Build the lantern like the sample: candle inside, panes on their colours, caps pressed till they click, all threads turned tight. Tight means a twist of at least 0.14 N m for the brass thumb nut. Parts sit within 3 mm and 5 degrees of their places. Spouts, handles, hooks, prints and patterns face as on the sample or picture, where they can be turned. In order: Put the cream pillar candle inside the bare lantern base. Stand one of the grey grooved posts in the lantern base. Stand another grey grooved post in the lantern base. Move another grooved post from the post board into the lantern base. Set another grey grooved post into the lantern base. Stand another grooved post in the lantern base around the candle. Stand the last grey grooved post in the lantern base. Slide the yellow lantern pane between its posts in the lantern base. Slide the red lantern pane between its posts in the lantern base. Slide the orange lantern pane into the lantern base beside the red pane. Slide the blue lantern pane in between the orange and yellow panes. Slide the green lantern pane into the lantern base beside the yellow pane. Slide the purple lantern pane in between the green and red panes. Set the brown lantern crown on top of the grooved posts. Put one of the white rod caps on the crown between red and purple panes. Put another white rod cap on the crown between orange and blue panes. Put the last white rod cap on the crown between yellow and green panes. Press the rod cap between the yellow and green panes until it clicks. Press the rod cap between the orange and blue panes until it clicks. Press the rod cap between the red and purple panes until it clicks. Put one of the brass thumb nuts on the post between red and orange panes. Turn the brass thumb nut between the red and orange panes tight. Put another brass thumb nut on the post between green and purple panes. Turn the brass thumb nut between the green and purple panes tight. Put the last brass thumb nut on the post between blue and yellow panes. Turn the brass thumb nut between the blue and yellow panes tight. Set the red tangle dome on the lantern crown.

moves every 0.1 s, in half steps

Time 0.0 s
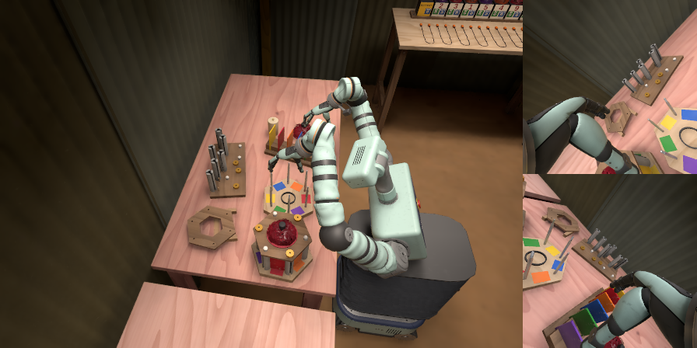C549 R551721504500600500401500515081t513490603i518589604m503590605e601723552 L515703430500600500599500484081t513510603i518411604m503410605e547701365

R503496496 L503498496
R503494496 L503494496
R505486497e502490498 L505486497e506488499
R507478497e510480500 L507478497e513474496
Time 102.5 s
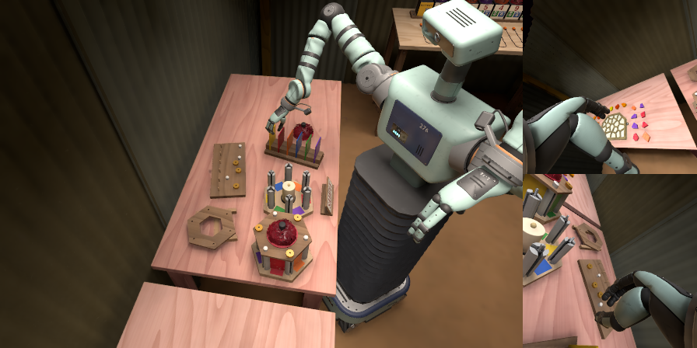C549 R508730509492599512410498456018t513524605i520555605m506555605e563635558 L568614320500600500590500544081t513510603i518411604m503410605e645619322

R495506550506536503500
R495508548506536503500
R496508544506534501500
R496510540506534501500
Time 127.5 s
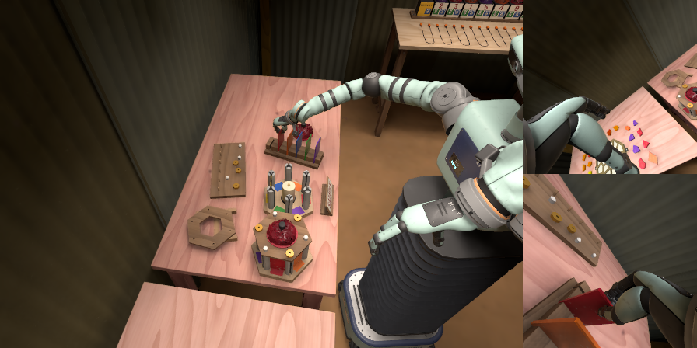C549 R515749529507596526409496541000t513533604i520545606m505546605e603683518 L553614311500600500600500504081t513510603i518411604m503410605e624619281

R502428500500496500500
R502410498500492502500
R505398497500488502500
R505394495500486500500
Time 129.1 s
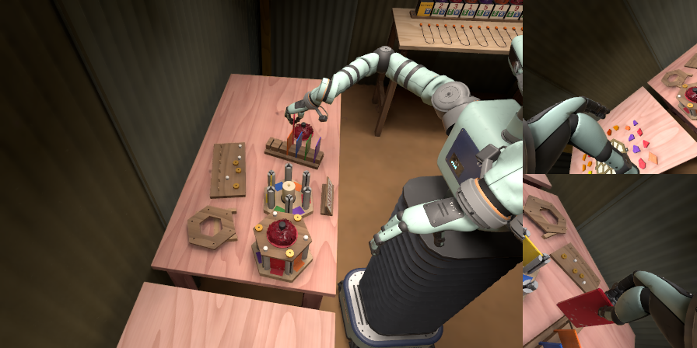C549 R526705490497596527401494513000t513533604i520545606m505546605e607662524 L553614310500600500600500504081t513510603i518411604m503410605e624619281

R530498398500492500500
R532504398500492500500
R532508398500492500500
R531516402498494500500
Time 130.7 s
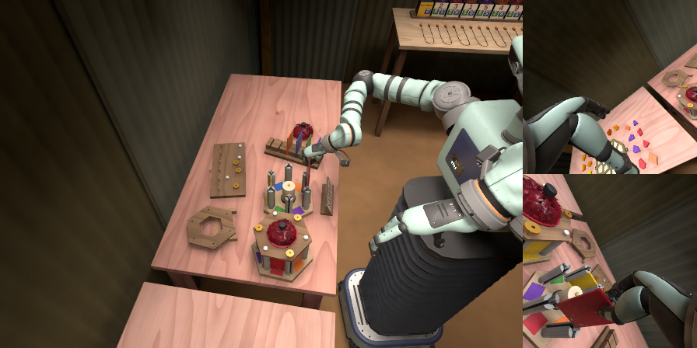C549 R537720452493597525400492505000t512533604i520545606m505546605e591676509 L553614310500600500600500504081t513510603i518411604m503410605e624619281

hold
R502502502
R502506500i498492497
R502508500
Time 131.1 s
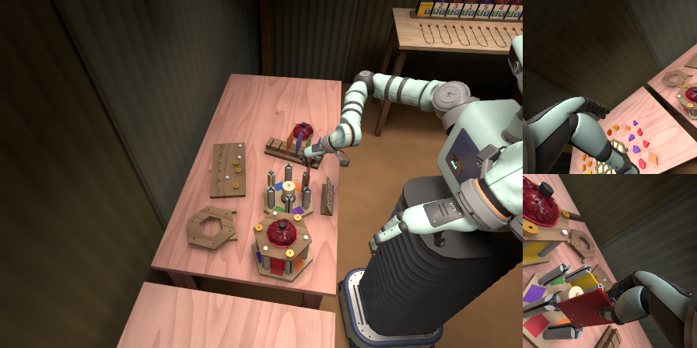C549 R537722452493597523401491506000t512532604i520545606m505546605e592677510 L553614310500600500600500504081t513510603i518411604m503410605e624619281

R502506500
R504506501
R504506501500500502500
R502504500
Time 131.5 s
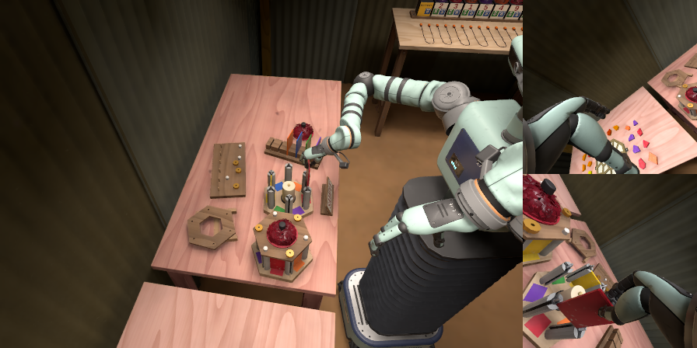C549 R537724452493597523401491506000t512532605i520545606m505546605e592678510 L553614310500600500600500504081t513510603i518411604m503410605e624619281

R502500500
R502498500
hold
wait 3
R504496503
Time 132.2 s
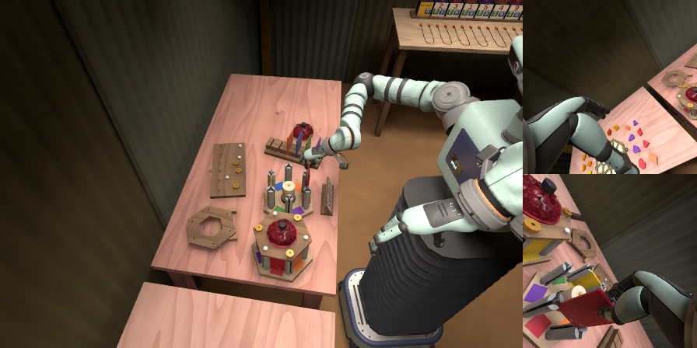C549 R537724452492597523401491506000t512532605i520545606m505546605e592679510 L553614310500600500600500504081t513510603i518411604m503410605e624619281

hold
hold
hold
R502508500500502500500
R502522500
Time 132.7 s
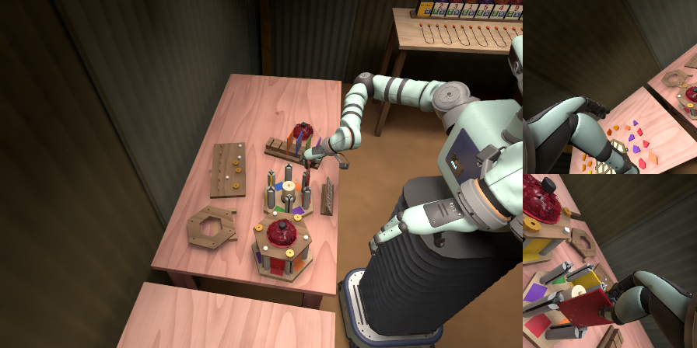C549 R537725452492597523401491507000t512532605i520545606m505546605e593679510 L553614310500600500600500504081t513510603i518411604m503410605e624619281

R502540500
R502558500e503526493
R502574500
R504580501
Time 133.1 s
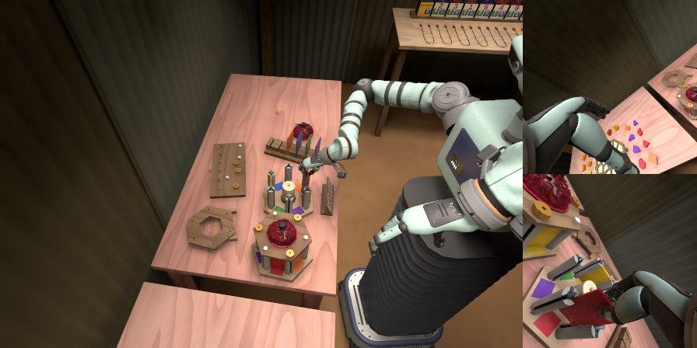C549 R537738452493597523401491507000t512532605i520545606m505546605e594685508 L553614310500600500600500504081t513510603i518411604m503410605e624619281

R504568501
R502548502
R504528501
R504514501
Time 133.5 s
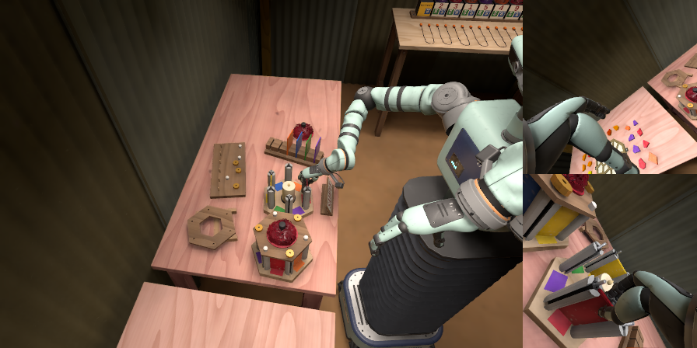C549 R537750452493597523401491507000t512532605i520545606m505546605e595692506 L553614310500600500600500504081t513510603i518411604m503410605e624619281

R502506500
hold
hold
hold
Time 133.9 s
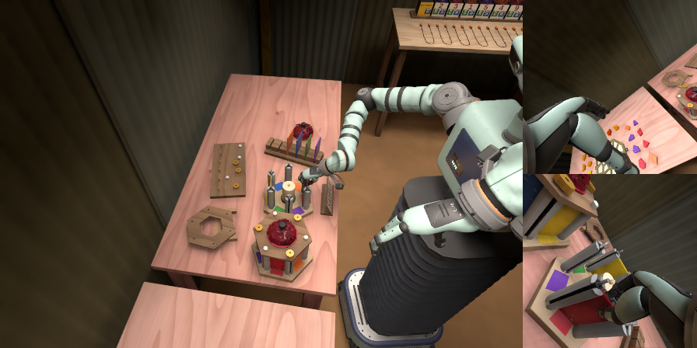C549 R537751452492597523401491507000t512532604i520544606m505546605e595692506 L553614310500600500600500504081t513510603i518411604m503410605e624619281

Rt502509497i499494498m500496498
Rt501503499i500498499m500499499
Rt500499500i500501500m500501500
Rt500499500i500502500m500502500
Rt500498500i500502500m500502500
Rt500498500i500503500m500503500
Rt500495500i499507500m500506500
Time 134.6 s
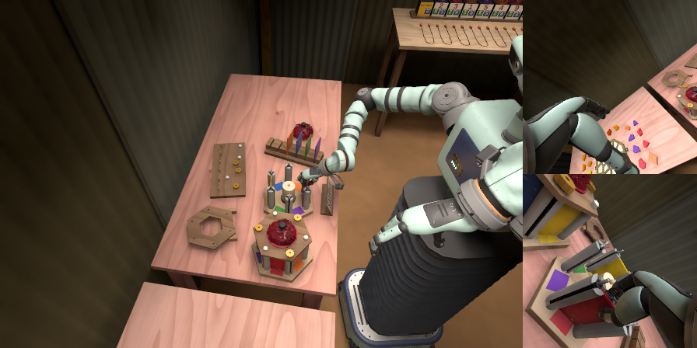C549 R537751452493597523401491507005t512530605i520547606m505548605e595692506 L553614310500600500600500504081t513510603i518411604m503410605e624619281

Rt501494500i500508500
Rm500505501
hold
Rm500501500
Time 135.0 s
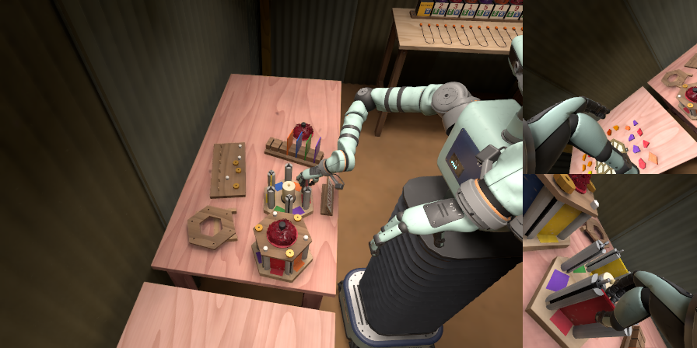C549 R537751452493597523401491507018t513524605i520555606m505555606e595692506 L553614310500600500600500504081t513510603i518411604m503410605e624619281

hold
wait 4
R502494500
R502484500
R502470502
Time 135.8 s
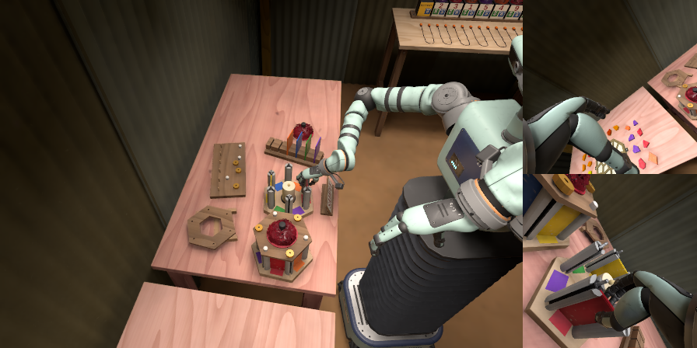C549 R537749452493597523401491507018t513524605i520555606m505554605e595692506 L553614310500600500600500504081t513510603i518411604m503410605e624619281

R502452502500502500500e493474507
R500438508500504500500e490466508
R496430530500508498500e498458520
R493432556502512498500e509452530
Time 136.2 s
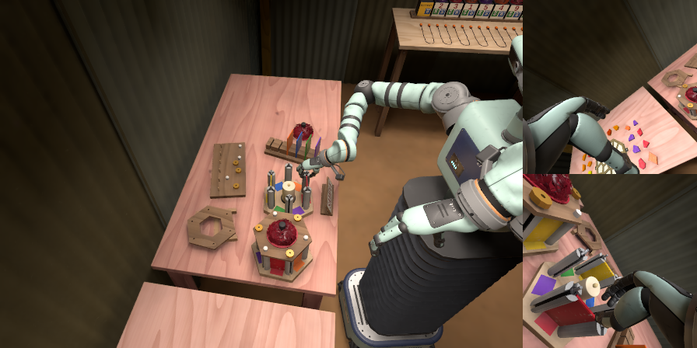C549 R536737455494597523401491510018t513524605i520555606m505554605e595685510 L553614310500600500600500504081t513510603i518411604m503410605e624619281

R489448581502514498500
R483468599501514496500
R484484607501512496500
R484496607500512498500
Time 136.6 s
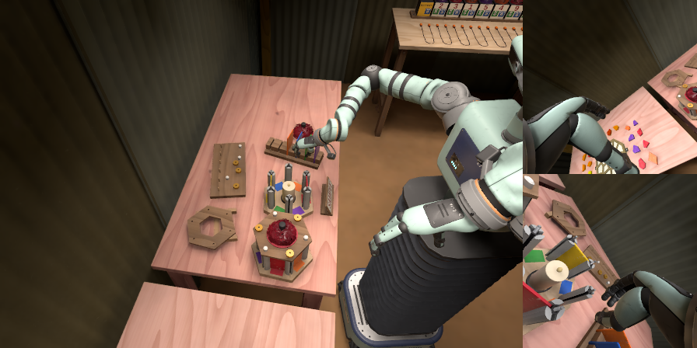C549 R533730475498597524402493520018t513524605i520555606m505554605e602675519 L553614310500600500600500504081t513510603i518411604m503410605e624619281

R484502607502512498500
R482506606502512498500
R482508605500512498500
R484512605500512500500
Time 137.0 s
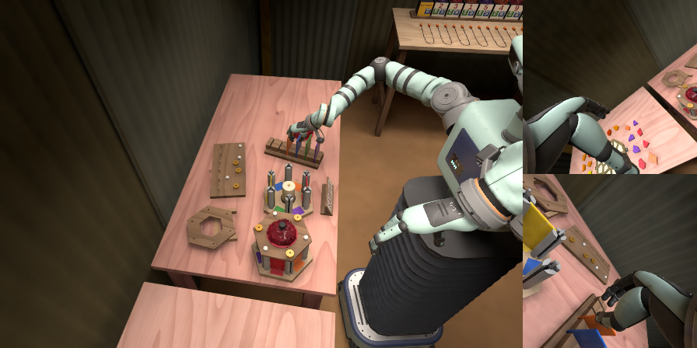C549 R529732498502597525404495529018t513524605i520555606m505554605e609671524 L553614310500600500600500504081t513510603i518411604m503410605e624619281

R484518605502512500500
R485524601502512498500e506500503
R488534583502512498500e496508497
R490540563502510498500
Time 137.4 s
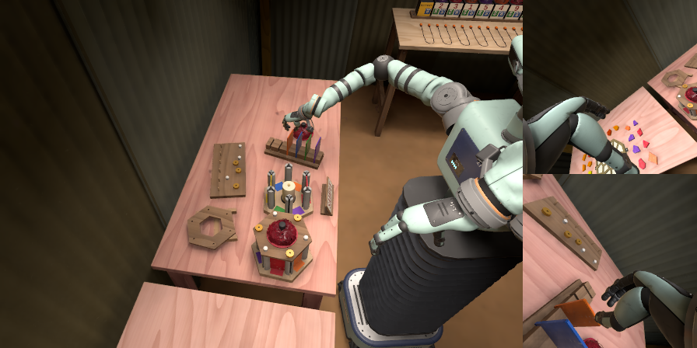C549 R526738520506597525407496538018t513524605i520555606m505554605e611671525 L553614311500600500600500504081t513510603i518411604m503410605e624619281

R494536533500508500500
R500526510
R502514500
hold
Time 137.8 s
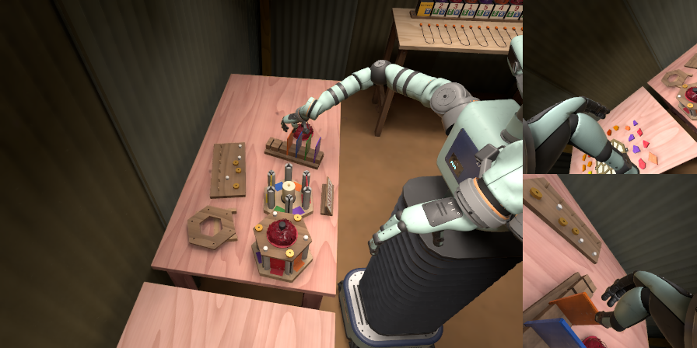C549 R525745525507597525409496541018t513524605i520555606m505554605e610675524 L553614311500600500600500504081t513510603i518411604m503410605e624619281

hold
hold
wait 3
R502496498
hold
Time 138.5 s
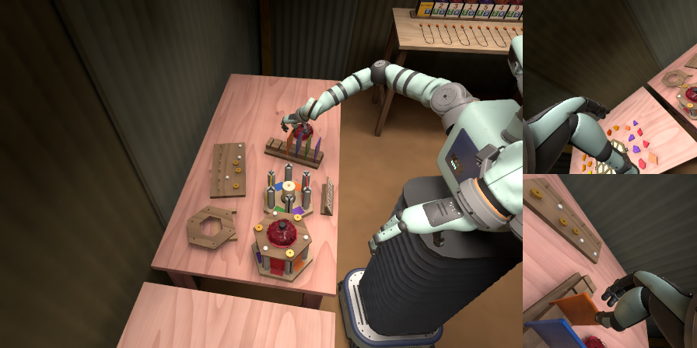C549 R525745525507597525409496541018t513524605i520555606m505554605e610675524 L553614311500600500600500504081t513510603i518411604m503410605e624619281

R502496498
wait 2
R502504498
R503512496
R503522496
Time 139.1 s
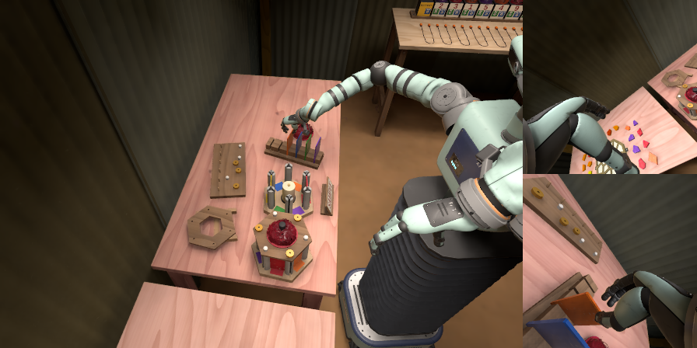C549 R525746524507597525409496541018t513524605i520555606m505554605e610676524 L553614310500600500600500504081t513510603i518411604m503410605e624619281

R502526498t500504500i500496500m500498500
R502522500t500506500i500494500m500496500
R502516498i500494500m500496500
Rt500505500i500493500m500495500
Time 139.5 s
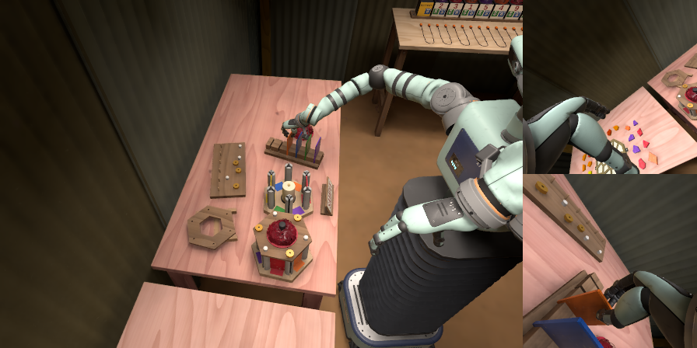C549 R525752524507597525409496541010t513529605i520550606m505551605e609679523 L553614310500600500600500504081t513510603i518411604m503410605e624619281

R502500500t500505500i500493500m500495500
Rt500505500i500493499m500495500
Rt500502500i500496499m500495500
Rt500500499i500498499m500495500
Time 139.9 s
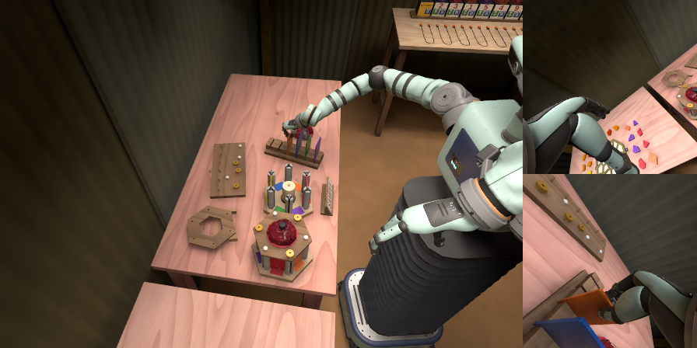C549 R525752524507597525409496541002t513531605i521545606m505546605e609679523 L553614310500600500600500504081t513510603i518411604m503410605e624619281

Rt500506498i499496499m500500499
Rt501511496i498495498m500499498
Rt501516495i498493497m500497497
R502494500i498492497m500495498
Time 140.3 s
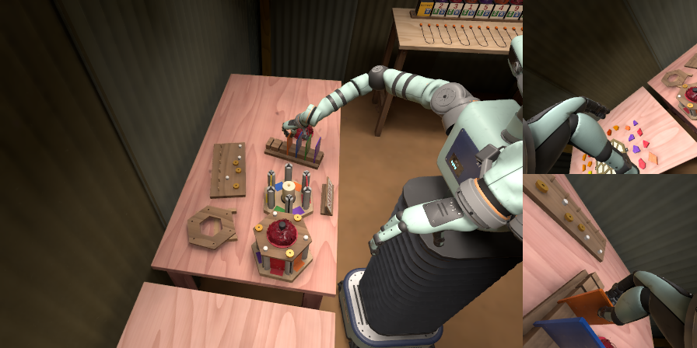C549 R525752524507597525409496541001t513532605i520545606m505546605e609679522 L553614310500600500600500504081t513510603i518411604m503410605e624619281

R502484498
R502470498
R502454500500498498500m499495497
R502444498500494498500
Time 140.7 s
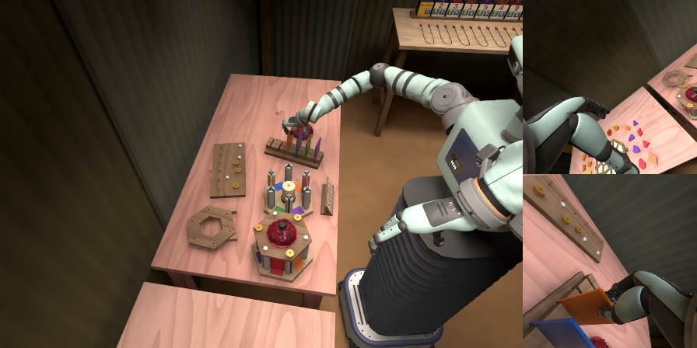C549 R525747524507597525409496540000t513533605i521545606m505546605e609676524 L553614311500600500600500504081t513510603i518411604m503410605e624619281

R504440499502484500500
R504444499500474502500
R502444498500468500500
R502440498500464500500
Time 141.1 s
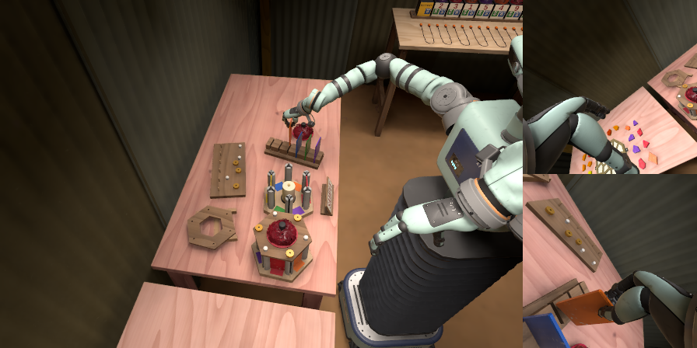C549 R525735524502596526403496524000t512533605i521544606m505546605e614668527 L553614310500600500600500504081t513510603i518411604m503410605e624619281

R504438499500464500500
R505438497500464502500
R503436494498464502500
R503436494498464500500
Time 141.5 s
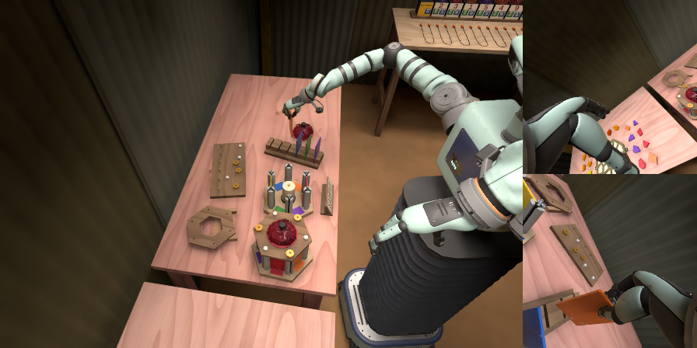C549 R525722523494596526400495496000t512533605i521544606m505546605e620660530 L553614311500600500600500504081t513510603i518411604m503410605e624619281

R503436493500464500500
R504438489500466500500t503514495
R504450480500470500500
R505462472500472502500
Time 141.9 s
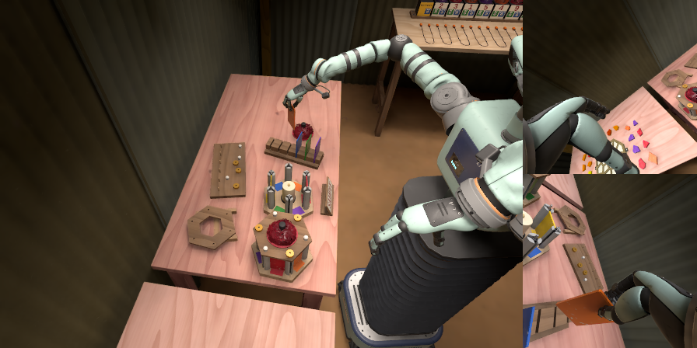C549 R525711521489596524404495474000t512533605i521544606m505546605e623654531 L553614311500600500600500504081t513510603i518411604m503410605e623619281

R506476456500472500500
R507486440500472500500
R508490428498468500500
R509492418498466500500e487498495
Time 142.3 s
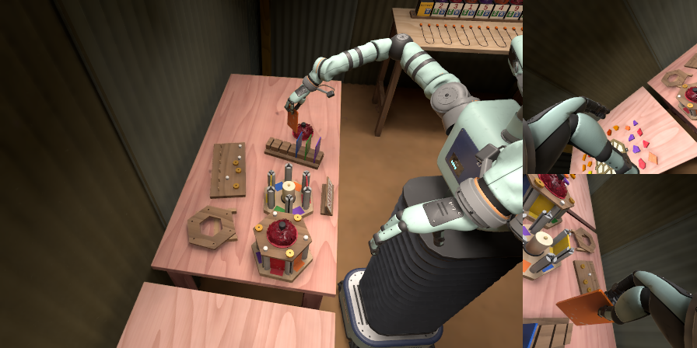C549 R526706509483596520413495451000t513532605i521544606m505546605e623653530 L553614311500600500600500504081t513510603i518411604m503410605e623619282

R511494410500466500500e485502495
R510494406500464502500
R510498402498464500500
R509504400498466500500
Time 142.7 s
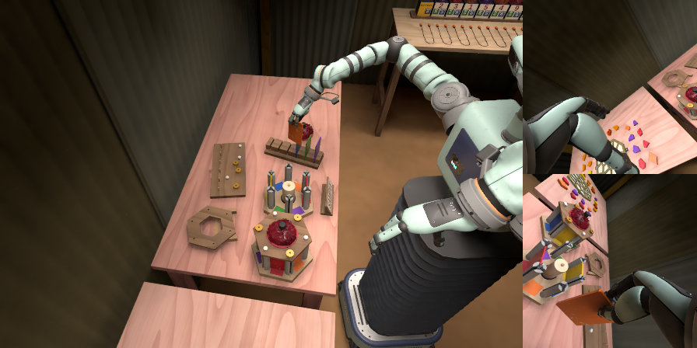C549 R527706488478596515429495430000t513532605i521544606m505546605e618655529 L553614310500600500600500504081t513510603i518411604m503410605e624619281

R510518402498468500500
R509530410498472500500
R508542436500480500500
R507548465500486502500
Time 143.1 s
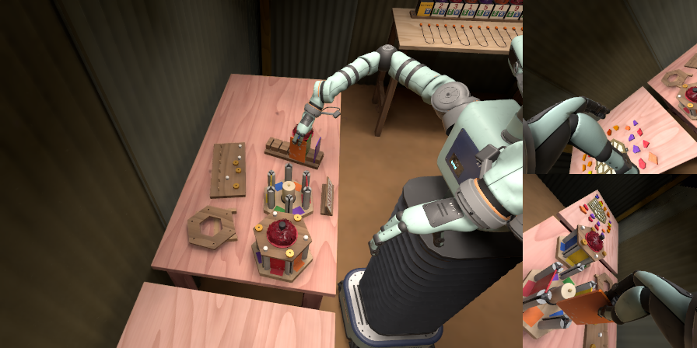C549 R528713469476597510445495417000t513532605i521544606m505546605e610662526 L553614310500600500600500504081t513510603i518411604m503410605e624619281

R505540487
R505526497498498500500i497491496
R504512501
R502502500
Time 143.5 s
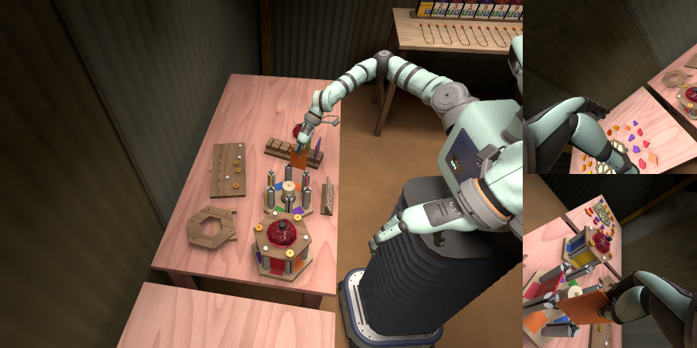C549 R529720467475597508448494415000t512532605i520544606m505546605e609666525 L553614311500600500600500504081t513510603i518411604m503410605e624619281

hold
hold
R502496500500502500500
R504500501500512500500
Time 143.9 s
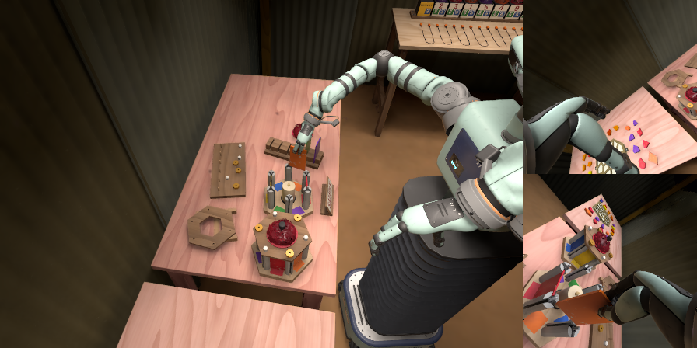C549 R529720467475597508447494415000t512532605i520544606m505546605e609666525 L553614310500600500600500504081t513510603i518411604m503410605e624619281

R504504499500520502500
R504504499500514502500
R504502499500506500500
R502502500
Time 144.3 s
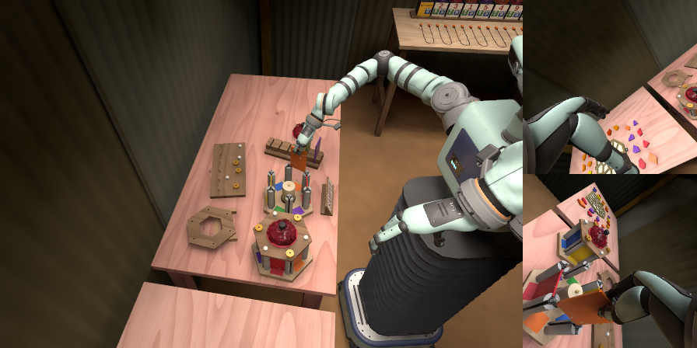C549 R529721467476597510439493421000t512532605i520544606m505546605e610666525 L553614310500600500600500504081t513510603i518411604m503410605e624619281

R500506500
R502508500
R502506500
R504506501
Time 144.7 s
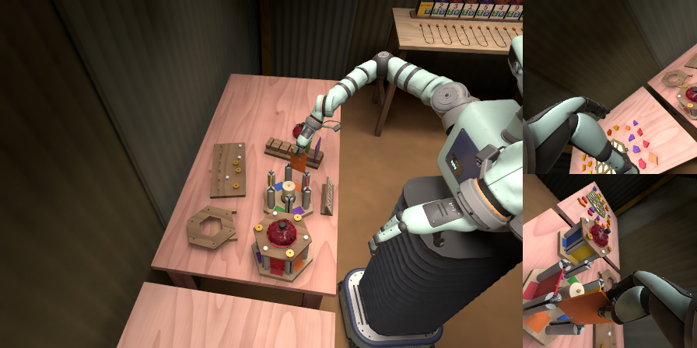C549 R529723467476597510439493421000t512532605i520544606m505546605e609667525 L553614310500600500600500504081t513510603i518411604m503410605e624619281

R504506501
hold
R502498498
hold
hold
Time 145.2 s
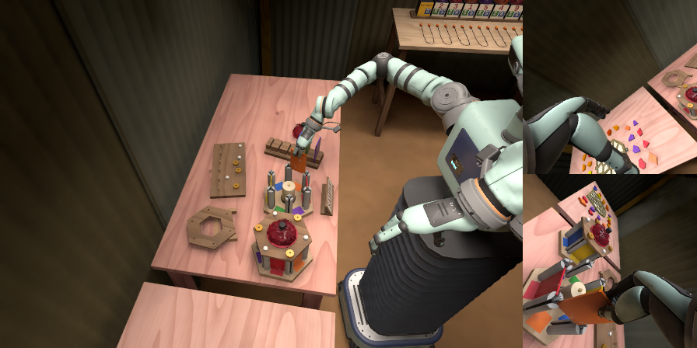C549 R529724467476597510439493421000t512532605i520544606m505546605e609668525 L553614310500600500600500504081t513510603i518411604m503410605e624619281

R502508500
R502522500
R502542498
R502560500
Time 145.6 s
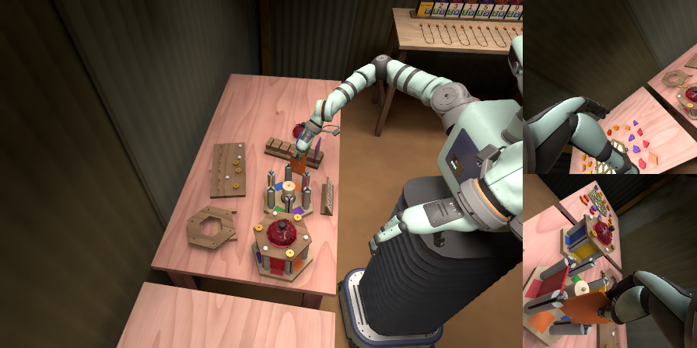C549 R529730467476597510439494421000t512532605i520544606m505546605e609671524 L553614310500600500600500504081t513510603i518411604m503410605e624619281

R502574500
R502578500
R502566500
R504546501
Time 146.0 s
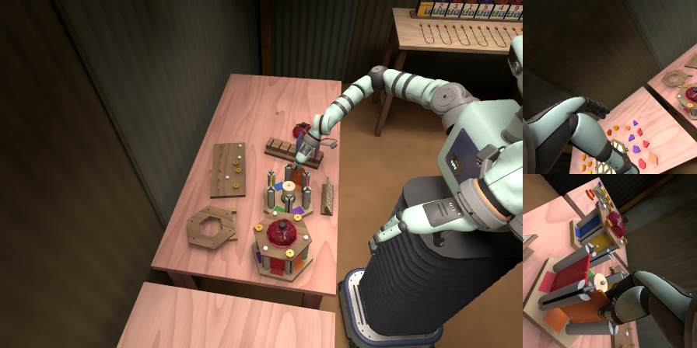C549 R529746467476597510439493421000t513532605i520544606m505546605e608680522 L553614310500600500600500504081t513510603i518411604m503410605e624619281

R504528501
R502514500
R502504498
hold
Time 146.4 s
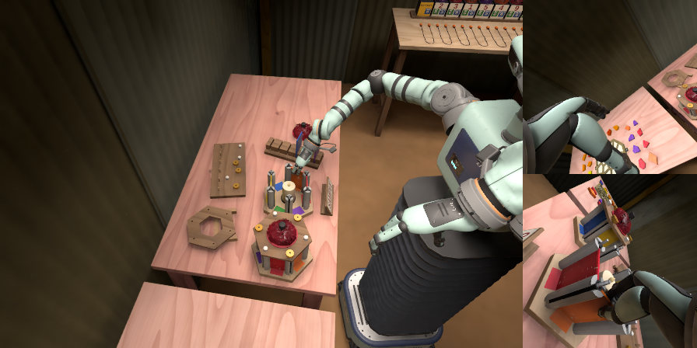C549 R529751467476597510439493421000t512532605i520544606m505546605e608683521 L553614310500600500600500504081t513510603i518411604m503410605e624619281

hold
R502500500
Rt503510497i498494498m500496498
Rt501504499i499498499m500499499
Rt500499500i500501500m500501500
Rt500499500i500501500m500501500
Rt500498500i500502500m500502500
Rt500498500i500502500m500503500
